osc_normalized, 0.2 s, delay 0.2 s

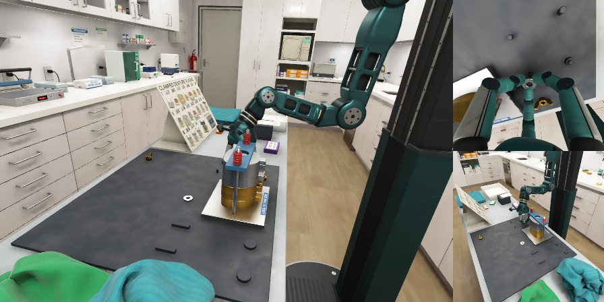R 433 73 922, 0 0 -100, -86 -51 0, 17, tips 0 -15 151, 15 9 151, -16 9 153. Base. Camera 397 826 1287, 10 -92 -38, -99 -13 5

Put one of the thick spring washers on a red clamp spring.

[0.065, 0.079, 0.276, 0.009, 0.009, 0.117, 0.78, 0.000, 0.021, -0.015, -0.021, -0.012, -0.028, 0.028, -0.015, -0.037, 0.000, 0.000, 0.000]
